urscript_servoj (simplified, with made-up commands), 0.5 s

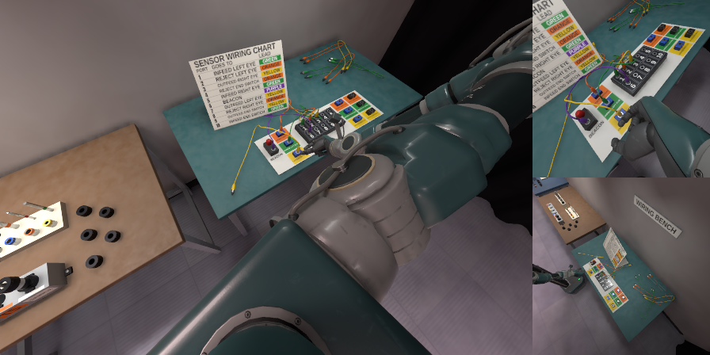R joints 36 108 -104 120 139 25 38, 281 -443 130, 56 49 -67, 28 -87 -41, 12, tips 14 28 124, 15 66 125, 7 43 74, -10 40 66, -22 39 60. Torso joints 880. Base. Head -44 64. Camera 95 -49 721, 32 -30 -90, -70 -72 0
servoj([0.6345, 1.8790, -1.8187, 2.0923, 2.4340, 0.4320, 0.6574])
rq_move(224)
set_thumb([0.014, 0.028, 0.124])
set_index([0.015, 0.066, 0.125])
set_middle([0.007, 0.043, 0.074])
set_ring([-0.010, 0.040, 0.066])
set_little([-0.022, 0.039, 0.060])
set_torso([0.880])
set_base([0.000, 0.000, 0.0000])
set_head([-0.7698, 1.1145])

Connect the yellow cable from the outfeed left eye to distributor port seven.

servoj([1.2185, 2.0128, -2.1633, 2.0602, 2.0710, -0.1038, 1.0852])
set_thumb([0.015, 0.028, 0.124])
set_middle([0.006, 0.043, 0.074])
set_base([0.000, 0.000, 0.0001])
set_head([-0.7687, 1.1143])
